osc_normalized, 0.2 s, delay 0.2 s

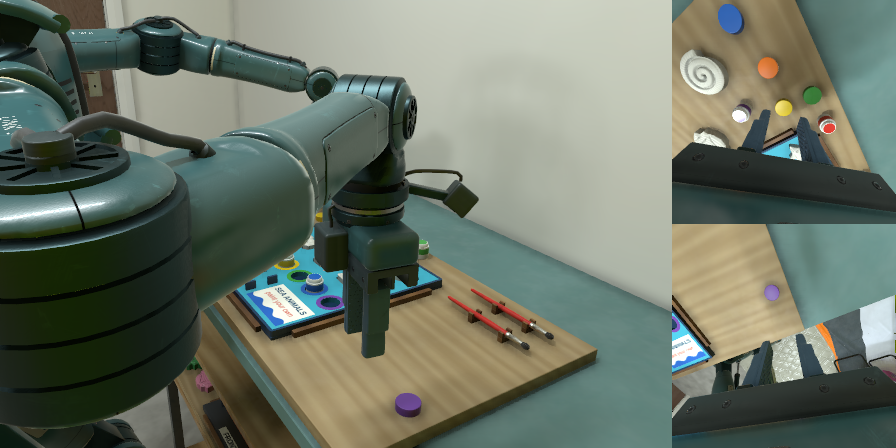R 295 -392 135, 0 0 -100, -26 -96 0, 33. L 601 112 76, 0 0 -100, 63 -77 0, 38. Base. Camera 3 -742 431, 55 75 -38, 81 -59 1

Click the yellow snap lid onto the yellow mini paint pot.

[0.000, 0.000, 0.000, 0.000, 0.000, 0.000, 0.40, 0.003, 0.002, -0.127, 0.000, 0.000, 0.000, 0.31, 0.000, 0.000, 0.000]
